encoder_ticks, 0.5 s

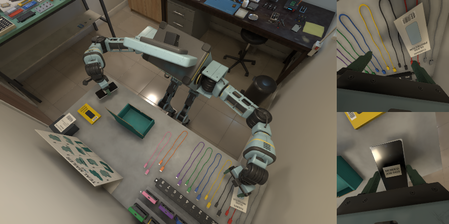R joints 117 60 -70 112 -86 105 -115, 470 -308 949, 1 1 -100, -21 -98 -1, 71. L joints 127 84 -82 75 -90 92 -37, 470 654 952, 20 -3 -98, 46 88 7, 110. Torso joints 343. Base. Camera 702 416 1883, -34 -27 -90, -61 79 -1
3384,2730,1249,3327,1074,3244,735,71,3492,3005,1120,2898,1028,3098,1623,110,343,0,0,2048

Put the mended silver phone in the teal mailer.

3455,2625,1190,3339,1116,3228,1102,62,3491,3006,1126,2805,1002,3063,1769,110,341,0,0,2048
